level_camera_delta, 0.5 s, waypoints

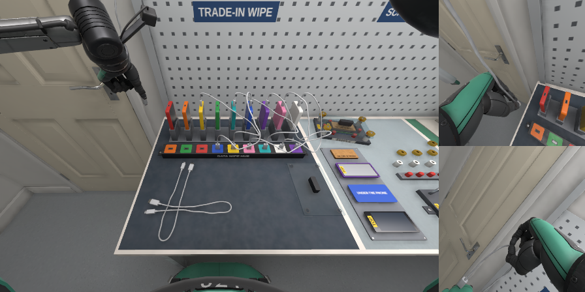R -245 -36 418, -38 82 43, -53 -57 63, 0, tips 17 39 107, 19 52 108, 7 44 64, -10 42 57, -22 41 52. L -230 243 426, 15 96 23, 76 3 -65, 0, tips 16 -38 125, 17 -50 125, 6 -44 68, -10 -40 61, -21 -39 56. Base. Head 0 43. Camera 490, 0 74 67, 100 0 0

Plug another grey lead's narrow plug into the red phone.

R468509517496500497501t501505498i501495497m500500500r500500500l501499501 L502500503500496500501t500490497i501508497m500500499r500498498l500499499 B500500500
